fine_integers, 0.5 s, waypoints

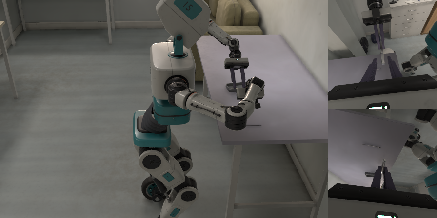R 419 -44 181, 0 63 -78, -100 0 0, 10. L 420 68 218, 0 -80 -60, -100 0 0, 40. Base. Camera -108 -1728 1244, 5 84 -54, 100 -6 0
41899,-4353,18141,-18212,18304,6489,962,41977,6846,21796,16659,-16678,8274,3965,0,0,0

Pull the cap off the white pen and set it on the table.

41902,-4366,18141,-18208,18300,6496,0,41930,3039,17903,16587,-16639,8313,3965,8,2,1
